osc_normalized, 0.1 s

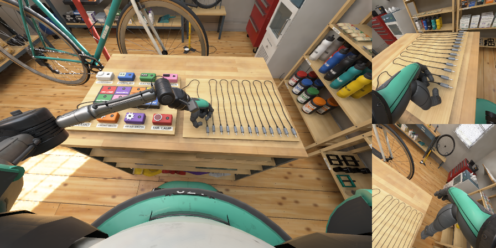R 573 -300 431, 0 0 -100, 100 0 0, 96, tips 15 -12 123, 21 106 124, 4 106 125, -13 107 122, -28 104 102. L 389 -53 36, -28 -25 -93, -68 73 1, 10, tips 18 -29 107, 18 -64 108, 7 -43 74, -10 -40 67, -21 -39 59. Base. Head 3 53. Camera 121 4 472, 51 3 -86, 5 -100 -1

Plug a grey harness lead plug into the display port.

[0.000, 0.000, 0.000, 0.000, 0.000, 0.000, -1.00, 0.000, 0.000, 0.000, 0.000, 0.000, 0.000, 0.000, 0.000, 0.000, 0.000, 0.000, 0.000, 0.000, 0.000, 0.000, -0.035, -0.040, -0.032, 0.001, 0.000, 0.012, 0.80, 0.000, 0.000, 0.000, 0.000, 0.000, 0.000, 0.000, 0.000, 0.000, 0.000, 0.000, 0.000, 0.000, 0.000, 0.000, 0.000, 0.000, 0.000, 0.000, 0.000]
